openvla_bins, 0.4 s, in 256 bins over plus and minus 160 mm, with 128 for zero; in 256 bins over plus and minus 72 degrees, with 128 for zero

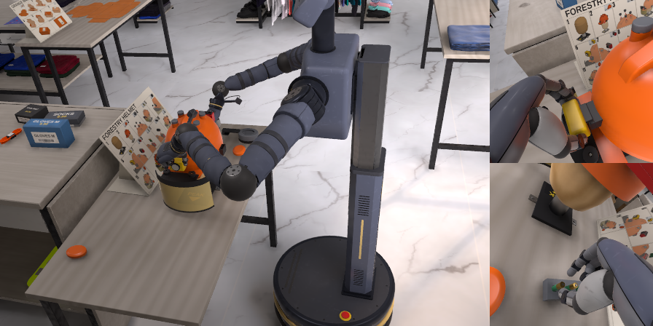R -137 -97 2044, 4 85 52, -51 46 -72, 11, tips 15 28 124, 15 65 125, 7 44 74, -10 40 66, -21 39 60. L -236 -2 1639, 19 54 82, 96 7 -27, 47, tips 15 -17 124, 24 -79 125, 6 -79 125, -10 -43 56, -22 -42 51. Base. Camera 1163, -9 -81 -58

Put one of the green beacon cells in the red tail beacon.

129 139 136 128 129 128 30 128 128 128 128 128 128 128 128 128 128 128 128 128 128 128 128 128 128 128 128 128 86 128 128 128 128 128 128 128 128 128 128 128 128 128 128 128 128 128 128
